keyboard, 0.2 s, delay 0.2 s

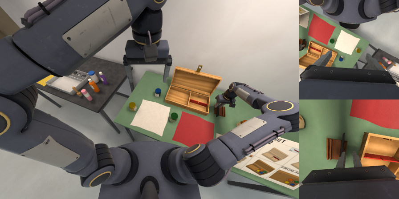R 560 704 423, 0 100 -1, -99 0 14, 22. L -6 248 265, 0 100 0, -100 0 0, 110. Base. Head 0 55. Camera 788, 0 82 57, 100 0 0

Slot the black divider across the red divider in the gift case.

R> d7 r1 s4 e4
